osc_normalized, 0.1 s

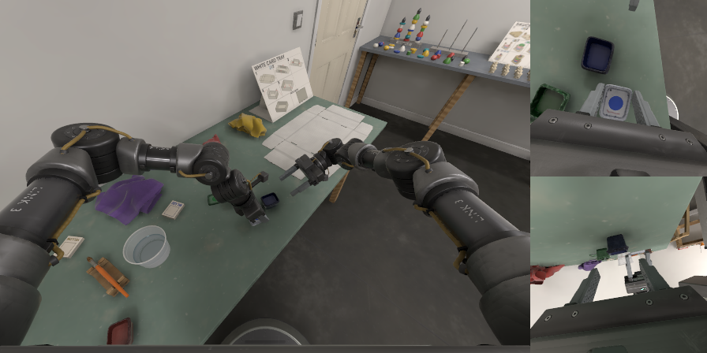R 596 -84 75, -40 81 -43, -89 -45 0, 70. L 492 14 55, 19 -37 -91, -89 -45 0, 50. Base. Head 0 48. Camera 128 1 642, 67 0 -74, 0 -100 0

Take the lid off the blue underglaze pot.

[0.000, 0.000, 0.000, 0.000, 0.000, 0.000, -0.27, 0.003, -0.002, -0.053, 0.000, 0.000, 0.000, 0.27, 0.000, 0.000, 0.000, 0.000, 0.000]
